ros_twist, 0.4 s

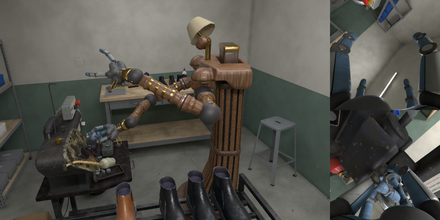R 826 349 1020, 90 23 -37, 36 9 93, 0, tips 0 35 122, 22 0 183, 0 38 179, -23 0 183. L 661 440 1524, 75 -66 0, 66 75 -4, 195, tips 0 110 179, 110 0 179, 0 -110 179, -110 0 179. Base. Camera 207 1886 1823, 8 -93 -36, -100 -7 -4

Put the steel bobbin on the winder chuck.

right_twist: {linear: {x: -0.002, y: -0.002, z: 0.031}, angular: {x: 0.00, y: 0.00, z: 0.00}}
right_gripper: {position: 0.000}
right_thumb: {thumb_x: 0.000, thumb_y: 0.000, thumb_z: 0.000}
right_index: {index_x: 0.000, index_y: 0.000, index_z: 0.000}
right_middle: {middle_x: 0.000, middle_y: 0.000, middle_z: 0.000}
right_ring: {ring_x: 0.000, ring_y: 0.000, ring_z: 0.000}
left_twist: {linear: {x: 0.001, y: 0.001, z: -0.001}, angular: {x: 0.00, y: 0.00, z: 0.00}}
left_gripper: {position: 0.195}
left_thumb: {thumb_x: 0.000, thumb_y: 0.000, thumb_z: 0.000}
left_index: {index_x: 0.000, index_y: 0.000, index_z: 0.000}
left_middle: {middle_x: 0.000, middle_y: 0.000, middle_z: 0.000}
left_ring: {ring_x: 0.000, ring_y: 0.000, ring_z: 0.000}
cmd_vel: {linear: {x: 0.000, y: 0.000}, angular: {z: 0.000}}
